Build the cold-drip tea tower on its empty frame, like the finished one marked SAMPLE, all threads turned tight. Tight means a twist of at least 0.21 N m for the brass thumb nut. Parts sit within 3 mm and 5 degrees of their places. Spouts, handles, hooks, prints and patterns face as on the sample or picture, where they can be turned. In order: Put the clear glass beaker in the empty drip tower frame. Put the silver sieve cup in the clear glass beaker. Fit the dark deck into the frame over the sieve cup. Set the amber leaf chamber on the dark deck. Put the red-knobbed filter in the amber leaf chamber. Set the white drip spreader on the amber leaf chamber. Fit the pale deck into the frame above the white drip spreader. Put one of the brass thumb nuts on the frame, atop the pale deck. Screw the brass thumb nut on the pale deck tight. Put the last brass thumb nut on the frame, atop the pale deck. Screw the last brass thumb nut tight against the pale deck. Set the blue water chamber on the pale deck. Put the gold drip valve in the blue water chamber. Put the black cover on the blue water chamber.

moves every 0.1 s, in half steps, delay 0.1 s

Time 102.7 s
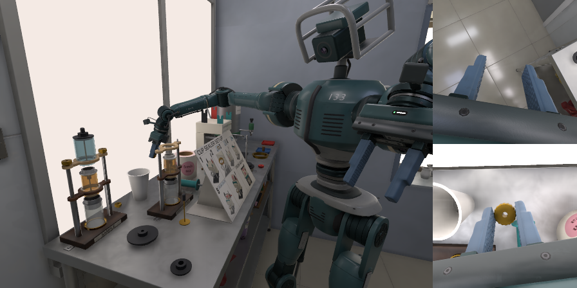C514 R422584520466594505514500599027e507518550 L553538330450582471450500586048e647521326

R533426427500486500500e501478498
R533428423498488499500e494472490
R535432419498488499500
R537436420501488498500
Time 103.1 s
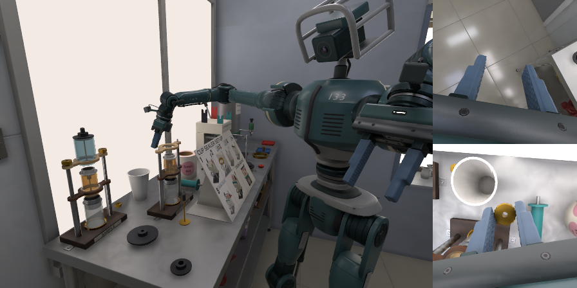C514 R430566503465594500503501600027e507513549 L553538330450582471450500586048e648521326

R538438418500486500500
R539440416500486500500
R540444415500486500500
R541448413500488500500
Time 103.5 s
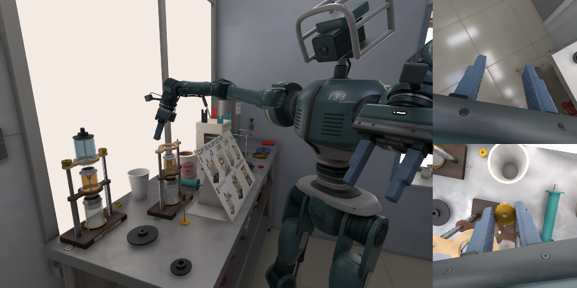C514 R437555488465594498494500600027e504509546 L553538330450582471450500586048e648521326

R541456408500488500500e479466458
R542468409500488500500e479466453
R537492420498490499500e482476457
R530512439498494499500
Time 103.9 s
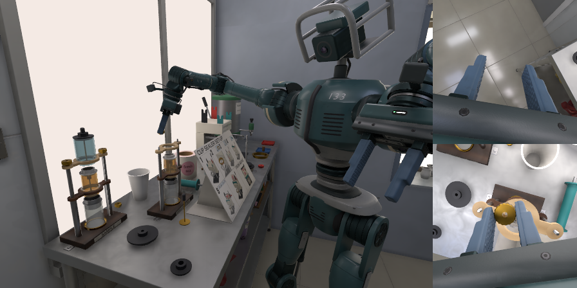C514 R445546469465594495485500599027e500503537 L553538330450582471450500586048e648521326

R517526464
R508528484
R502518496
R500506500
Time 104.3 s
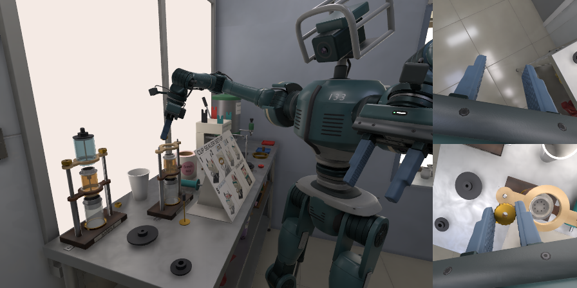C514 R449550460466594494483501599027e497502532 L553538330450582471450500586048e647521326

hold
hold
R489502499
R480504499
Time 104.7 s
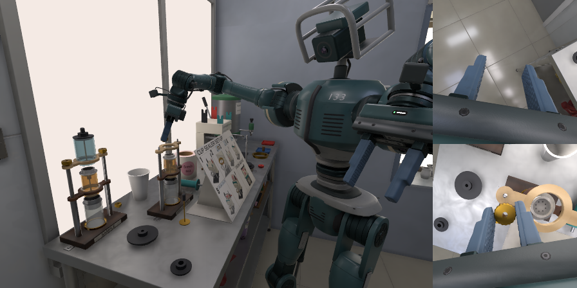C514 R449551460466594493483501599027e497502532 L553538330450582471450500586048e647521326

R474512498501500498500
R477518497
R485518499
R496514500
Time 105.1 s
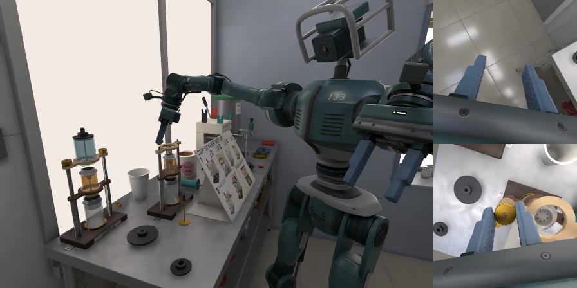C514 R445553459467594494483500599027e496503530 L553538330450582471450500586048e647521326

R500512500
R502512501
R500512500
R500512500
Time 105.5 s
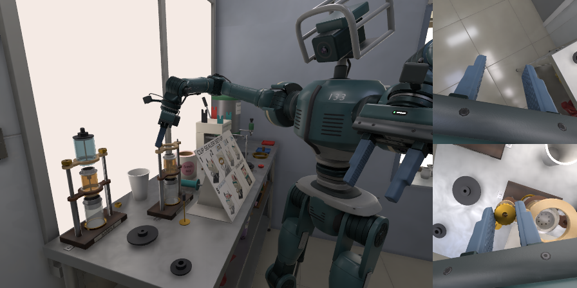C514 R444556459467594494483500599027e496504530 L553538330450582471450500586048e647521326

R500512500
R500510500
hold
hold
R500504500501500498511
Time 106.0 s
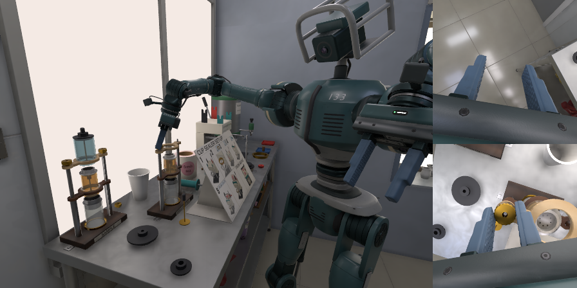C514 R444558459466594494483501599027e496505530 L553538330450582471450500586048e647521326

hold
hold
hold
hold
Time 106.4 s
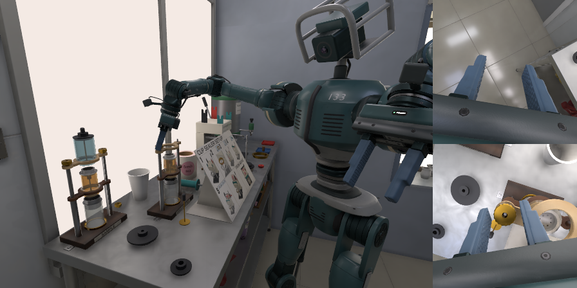C514 R444558459467594494483500599038e495505530 L553538330450582471450500586048e647521326

R500500500501500498500
R500500500501500494500
R501502498503500486500
R503502499504500479500
R502502501504500475500
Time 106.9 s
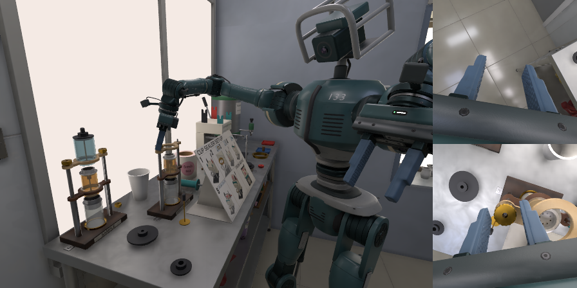C514 R444558459474596495483500599038e495505528 L553538330450582471450500586048e647521326

R502500501506500471500
R501500498505500473500
R501500498503500477500
R502500501502500483500
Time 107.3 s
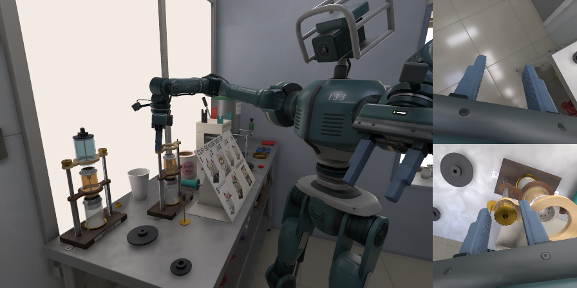C514 R445559459493600498483501599038e492505522 L553538330450582471450500586048e647521326

R502500501503500490500
R500500500503500495500
R500500500501500498500
hold
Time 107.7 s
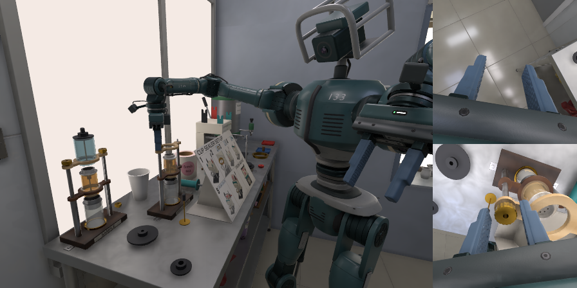C514 R445559459500600500483500598038e491505518 L553538330450582471450500586048e647521326

hold
hold
R499500502500500500485
hold
hold
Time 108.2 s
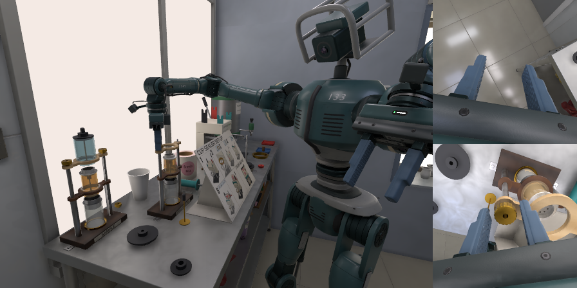C514 R445559459500600500483500598033e491505518 L553538330450582471450500586048e647521326

hold
R500500500500508500500
R500500500500542500493
R500500500500580500504e503488499
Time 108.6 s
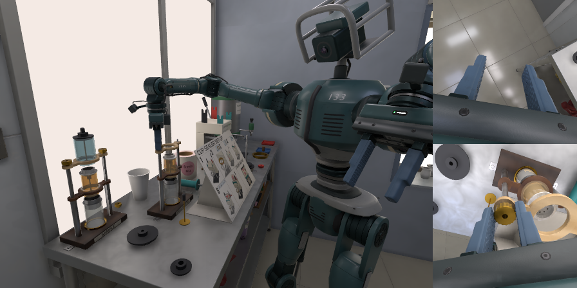C514 R445559459500600499488500599027e491505518 L553538330450582471450500586048e647521326

R500500500499600502500
R500500500499604502500
R500500500500604500500
R500500500500604500500
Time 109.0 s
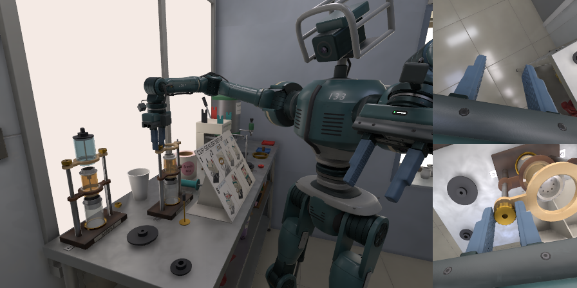C514 R445559459499600500547501588027e492503518 L553538330450582471450500586048e648521326

R500500500499604502500
R500500500499604502500e502488496
R500500500499604502500
R498500499499598502500
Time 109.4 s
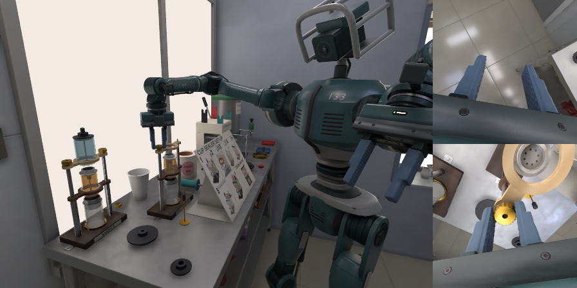C514 R445559460500600500595500532027e492502518 L553538330450582471450500586048e648521326

R498500499500562500500
R498500499500524500500
hold
hold
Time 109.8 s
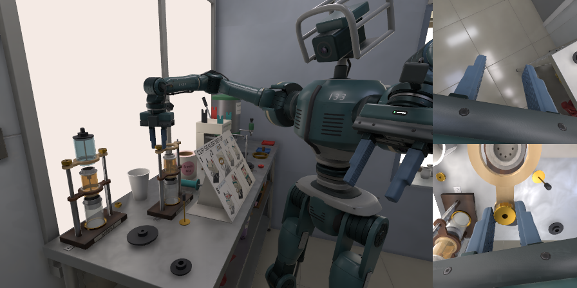C514 R445559460500600500599500486027e492501517 L553538330450582471450500586048e648521326

R498500499499498502511
hold
hold
hold
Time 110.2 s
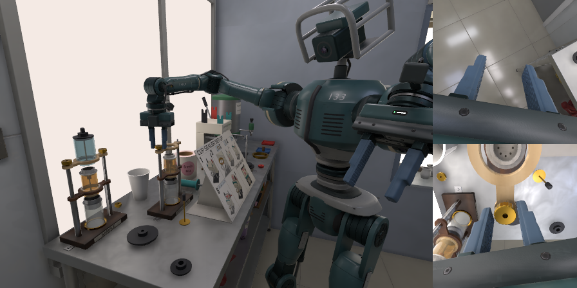C514 R445559459499600500599501486036e492501518 L553538330450582471450500586048e648521326

R500500500500492500500
R500500500501456498500
R500500500501416498500
R500500500500396500500
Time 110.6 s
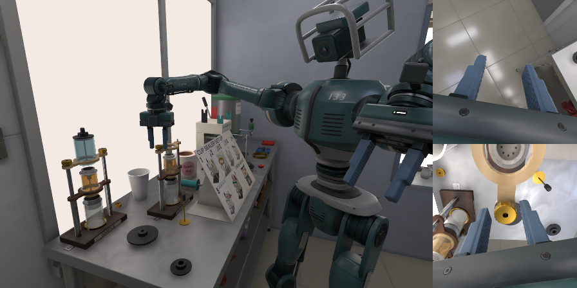C514 R445558459500600500600500498038e492501517 L553538330450582471450500586048e648521326

R500500500500392500500
R500500500500390500500e499504502
R500500500500390500500
R500500500500390500500
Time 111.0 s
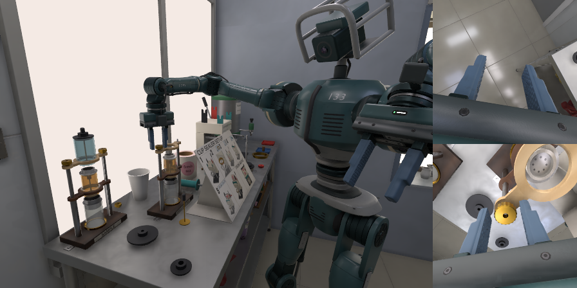C514 R445559459499600500573501569038e492503518 L553538330450582471450500586048e648521326

R502500501501390498500
R500500500501390498500
R500500500500390500500e501502503
R500500500500390500500
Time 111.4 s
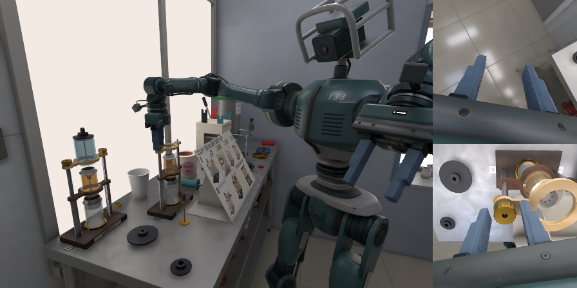C514 R445559459500600500492500600038e491505518 L553538330450582471450500586048e648521326

R500500500500390500500
R500502500500390500500
R500500500500390500500
R500500500501390498500
